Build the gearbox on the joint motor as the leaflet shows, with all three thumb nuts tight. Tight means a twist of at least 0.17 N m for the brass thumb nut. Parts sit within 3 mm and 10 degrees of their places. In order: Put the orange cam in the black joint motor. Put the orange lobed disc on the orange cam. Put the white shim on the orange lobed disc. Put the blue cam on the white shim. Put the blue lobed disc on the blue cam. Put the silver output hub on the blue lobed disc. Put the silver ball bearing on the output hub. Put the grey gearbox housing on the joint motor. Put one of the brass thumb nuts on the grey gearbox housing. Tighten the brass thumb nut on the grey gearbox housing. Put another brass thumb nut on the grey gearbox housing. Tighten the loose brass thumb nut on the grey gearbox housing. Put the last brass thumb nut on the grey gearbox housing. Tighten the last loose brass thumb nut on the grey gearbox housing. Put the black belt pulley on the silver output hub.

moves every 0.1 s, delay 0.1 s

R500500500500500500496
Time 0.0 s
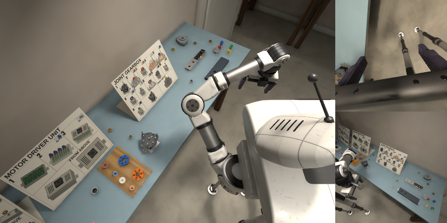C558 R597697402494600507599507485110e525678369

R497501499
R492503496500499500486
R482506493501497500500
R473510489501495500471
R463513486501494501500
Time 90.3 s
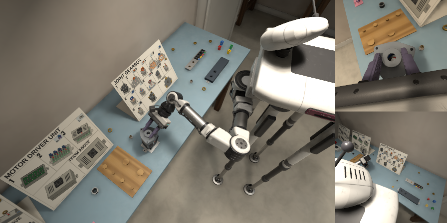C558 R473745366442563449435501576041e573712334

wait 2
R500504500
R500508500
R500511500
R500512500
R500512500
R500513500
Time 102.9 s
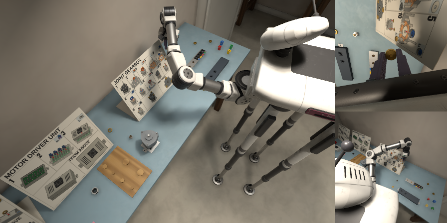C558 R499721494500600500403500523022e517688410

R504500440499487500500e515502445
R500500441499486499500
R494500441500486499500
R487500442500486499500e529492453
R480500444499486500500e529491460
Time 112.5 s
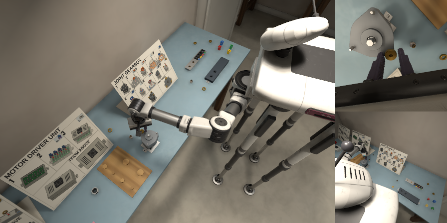C558 R465754374499600500408499461029e552696349

R500500500500485500500
hold
R500500500500500500486
hold
hold
hold
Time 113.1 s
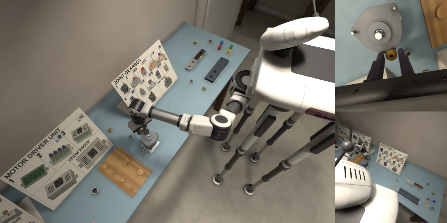C558 R465754374499600500425499434029e552694350

hold
hold
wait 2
R500500500500523500490
R500500500499547500500
R500500500499559500500
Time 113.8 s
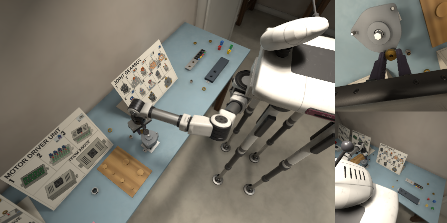C558 R465754374499600500413500450022e552695349

R500500500499559500500
R500500500499559500500
R500500500499559500500
R500500500499559500500
R500499500499559500500
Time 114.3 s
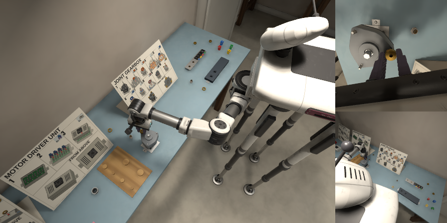C558 R465754374500600500409500541022e551700348

R499499500498559500500
R499499500498559500500
R499499500499559500500
R499500501499559500500
R499499501499559500500
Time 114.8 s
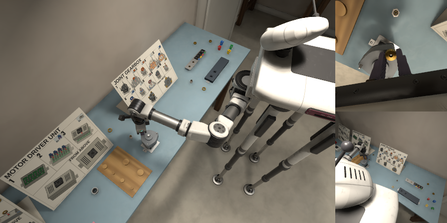C558 R465754374500600500499500600022e550705346

R499499501499559500500
R499499501499559501500
R499499501499559501500
R499499501499559501500
R499499502499559500500
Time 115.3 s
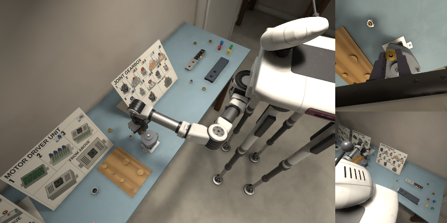C558 R465754373500600500579500561022e550708346

R500499502499560500500
R500499502499560501500
R500499502499559500500
R500499502499559500500
R500499502499559500500
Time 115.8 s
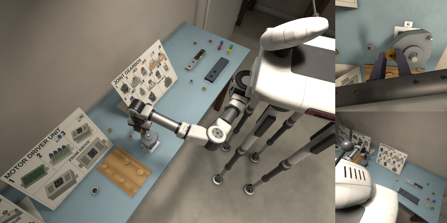C558 R465754373500600500593500462022e549711346

R500499502499560500500
R501499502499560500500
R501499501499556499515
R501499501499536499507
hold
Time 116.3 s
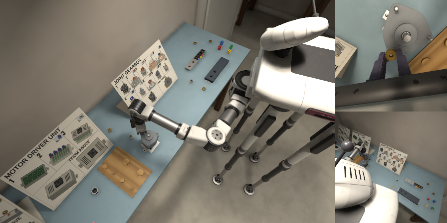C558 R465754374499600500516500401022e549713346

hold
R500500501500496500500
R500501500500477500500
R500500500500456500500e500500500
R500500500501444500500
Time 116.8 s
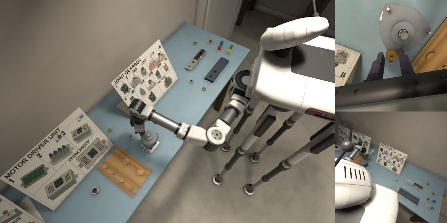C558 R465754374499600500523500403029e549713346

R500500501501441500500
R500500500501441500500
R500500500501441500500
R500500499501441501500
R500500500501441501500
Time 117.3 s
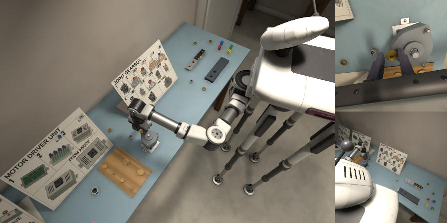C558 R465754374500600500595500470029e549711346

R500500500501441500500
R500500500501441500500
R500500500501441500500
R500500500501441501500
R500500500501441501500
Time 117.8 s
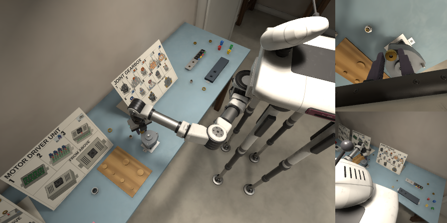C558 R465754374500600500574500567029e550708346

R500500500501441500500
R500499500501441500500
R500500500501441501500
R500500500501441501500
R500500500501441500500
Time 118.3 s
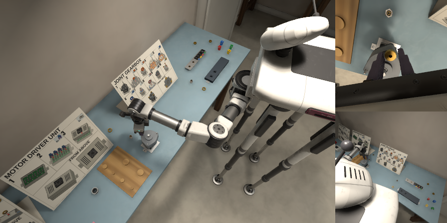C558 R465754374499600500490500600029e550705347

R500500500501441500500
R500500500501441500500e503494501
R500499500501441501500
R500500500501441500500
R500500500501441500500
